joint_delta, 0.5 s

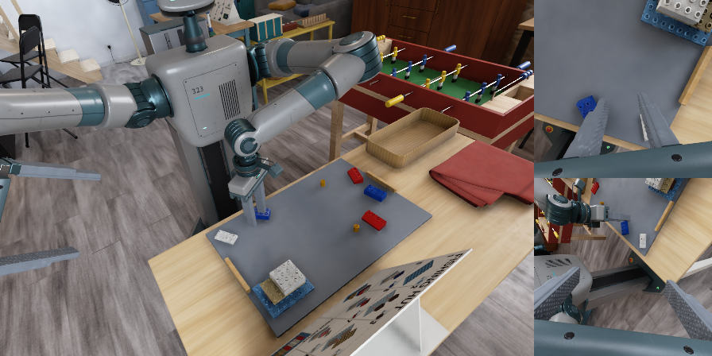R joints -40 124 38 67 162 -112 -12, 510 -444 386, -33 66 -67, 23 -63 -74, 128. L joints 105 3 -104 107 -80 73 -50, 467 -99 100, 1 0 -100, 48 -88 1, 46. Torso joints 612. Camera 989 -353 732, -66 38 -65, 57 82 -10

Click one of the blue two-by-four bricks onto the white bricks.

R499500500499500499499500 L493523455644437450768500
